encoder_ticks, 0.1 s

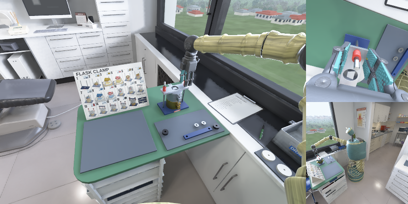R joints 116 38 56 81 -67 -77 -72, 872 -285 188, 0 0 -100, -96 -27 0, 43. Torso joints 544. Base. Head -5 40. Camera 135 -9 657, 76 -7 -64, -9 -100 0
3364,2485,2686,2972,1282,1172,1234,43,544,0,0,2048,1989,2504

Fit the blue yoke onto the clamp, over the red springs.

3370,2487,2700,2968,1283,1154,1233,55,544,0,0,2048,1988,2504
